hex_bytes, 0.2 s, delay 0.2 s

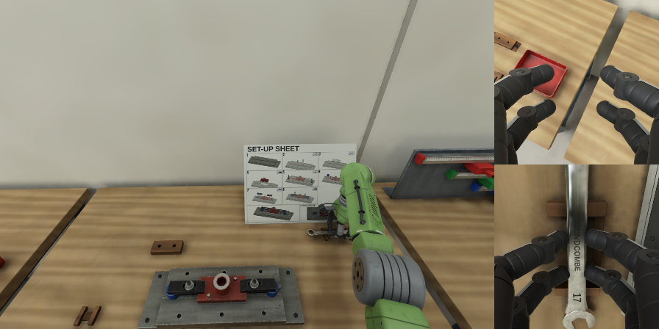R 324 661 510, 0 100 0, -5 0 100, 12, tips 19 -13 146, 18 15 146, -18 14 146, -18 -14 146. L -682 332 266, -31 71 63, 90 0 44, 40, tips 19 28 146, 18 -28 147, -18 -28 147, -18 28 147. Base. Camera 682, 0 58 81, 100 0 0

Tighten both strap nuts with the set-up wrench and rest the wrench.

7FD8047FF800800800D868007D47F580082A7F580082B7F68007D47F5800800800800800800AF8800800800800800800800800800800800800800800800
